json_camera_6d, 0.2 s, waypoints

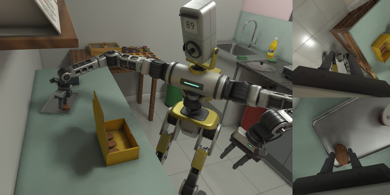R -499 46 1275, -24 82 51, 18 -48 86, 40. L 302 228 771, -46 73 51, -75 -62 22, 44. Base. Camera 742, 7 -87 -49
{"right": {"position": [-0.499, 0.046, 1.275], "rotation": [-0.953, -0.301, 0.034, 0.182, -0.479, 0.859], "gripper": 0.040}, "left": {"position": [0.302, 0.228, 0.771], "rotation": [-0.479, 0.280, -0.832, -0.750, -0.623, 0.222], "gripper": 0.044}, "base": [0.000, 0.000, 0.000]}

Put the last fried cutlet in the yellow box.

{"right": {"position": [-0.476, 0.014, 1.252], "rotation": [-0.953, -0.302, 0.034, 0.182, -0.478, 0.859], "gripper": 0.039}, "left": {"position": [0.302, 0.228, 0.771], "rotation": [-0.479, 0.279, -0.832, -0.749, -0.624, 0.222], "gripper": 0.044}, "base": [0.000, 0.000, 0.000]}
